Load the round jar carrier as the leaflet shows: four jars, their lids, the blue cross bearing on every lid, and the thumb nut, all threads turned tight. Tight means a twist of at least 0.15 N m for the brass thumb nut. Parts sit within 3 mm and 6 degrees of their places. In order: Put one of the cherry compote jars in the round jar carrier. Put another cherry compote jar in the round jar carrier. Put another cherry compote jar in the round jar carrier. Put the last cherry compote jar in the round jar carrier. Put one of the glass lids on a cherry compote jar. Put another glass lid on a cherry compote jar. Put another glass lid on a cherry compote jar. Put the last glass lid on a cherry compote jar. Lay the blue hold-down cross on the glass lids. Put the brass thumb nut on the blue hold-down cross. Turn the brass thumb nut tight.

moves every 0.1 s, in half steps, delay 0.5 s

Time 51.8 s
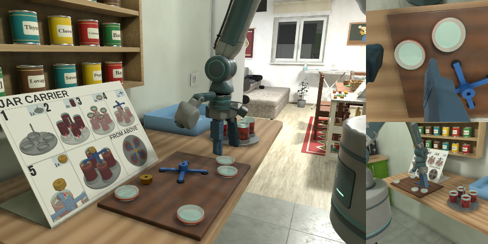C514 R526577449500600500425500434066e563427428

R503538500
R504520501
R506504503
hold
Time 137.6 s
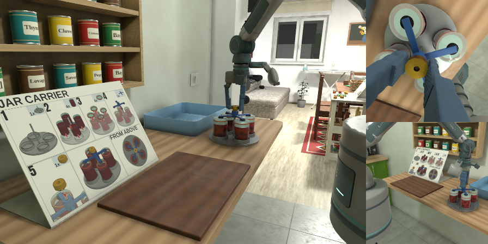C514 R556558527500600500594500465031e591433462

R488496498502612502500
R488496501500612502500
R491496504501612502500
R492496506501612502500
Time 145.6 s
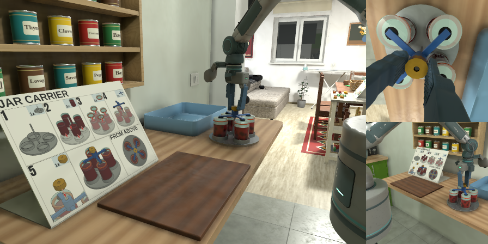C514 R550559531500600500431500572031e588437464

R508496497501538498500
R508496496500538500500
R507496498500530500500
R505496497500520500500
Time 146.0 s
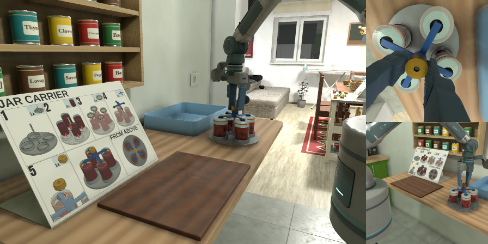C514 R551559532500600500455500589031e588437465

R505496497500514498500
R500496498500496500500
hold
hold
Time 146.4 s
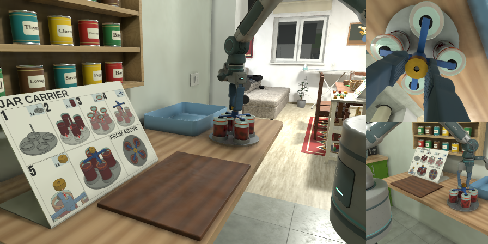C514 R552559533500600500481500598031e589437465

hold
hold
R502496498500514500500
R504496499500528500500
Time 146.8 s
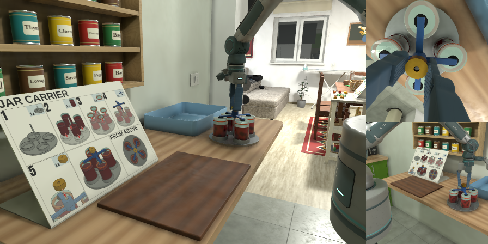C514 R552559533500600500489500599031e589437465

R504496498500524500500
R502496498
hold
hold
R500496498502502500511
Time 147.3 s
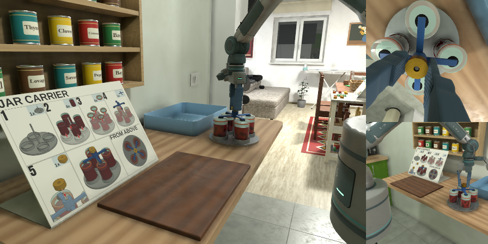C514 R552559533500600500491500600031e589437465

hold
hold
hold
hold
hold
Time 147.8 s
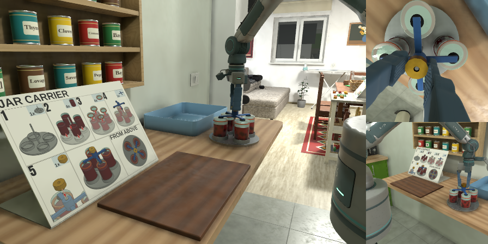C514 R553559533500600500500500600031e589437465

R502488500
R502476502
R504450500
R506428492500500500507
R518420470
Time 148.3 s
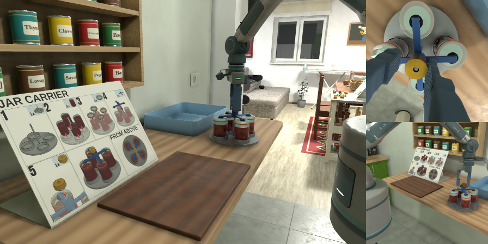C514 R552559533500600501501499600042e589437465

R534428444500500500516
R545444424
R549460416498500500505
R541474428
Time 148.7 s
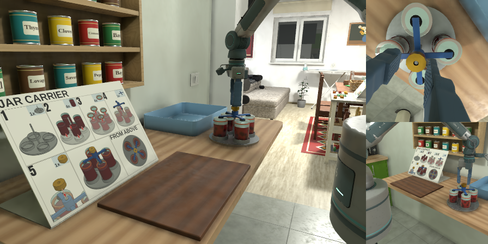C514 R553552533500600501501499600042e590435463

R532482448
R516490472
hold
hold
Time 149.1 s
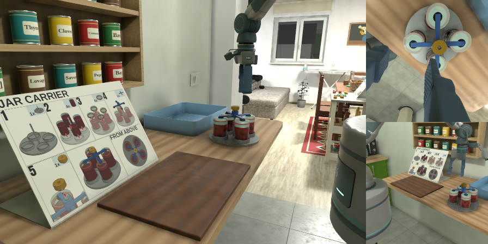C514 R560538521499600501501499600062e596421452

hold
R502496496
hold
hold
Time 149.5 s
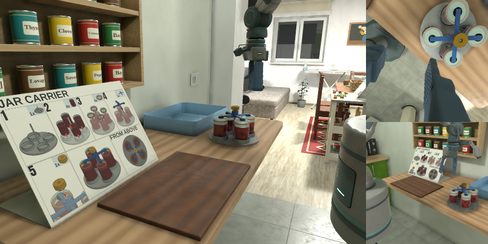C514 R565535512499600501501499600063e601414444

hold
hold
hold
hold
